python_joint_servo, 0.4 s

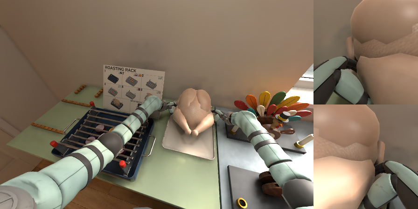R joints 51 24 -25 53 81 -53 26, 660 -119 59, -7 59 -81, 99 10 -1, 65, tips 18 5 104, 18 83 106, 7 82 106. L joints 53 13 -15 49 69 -57 26, 662 61 58, -9 -58 -81, -99 13 2, 67, tips 18 -1 104, 17 -81 106, 5 -81 106. Torso joints 255. Base. Head 16 37. Camera 146 23 626, 69 22 -69, 27 -96 -3
right.servo_j([0.889, 0.419, -0.442, 0.925, 1.413, -0.918, 0.449])
right.gripper.move(0.065)
right.move_thumb(0.018, 0.005, 0.104)
right.move_index(0.018, 0.083, 0.106)
right.move_middle(0.007, 0.082, 0.106)
left.servo_j([0.923, 0.227, -0.267, 0.849, 1.196, -0.988, 0.455])
left.gripper.move(0.067)
left.move_thumb(0.018, -0.001, 0.104)
left.move_index(0.017, -0.081, 0.106)
left.move_middle(0.005, -0.081, 0.106)
torso.move(0.255)
base.move(0.000, 0.000, 0.000)
head.move(0.276, 0.643)

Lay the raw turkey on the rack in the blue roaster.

right.servo_j([0.890, 0.426, -0.448, 0.961, 1.410, -0.930, 0.468])
right.gripper.move(0.062)
right.move_thumb(0.025, 0.007, 0.104)
right.move_index(0.025, 0.078, 0.107)
right.move_middle(0.007, 0.085, 0.105)
left.servo_j([0.921, 0.228, -0.271, 0.885, 1.198, -0.999, 0.463])
left.gripper.move(0.052)
left.move_thumb(0.026, -0.008, 0.106)
left.move_index(0.024, -0.082, 0.104)
left.move_middle(0.001, -0.079, 0.104)
torso.move(0.256)
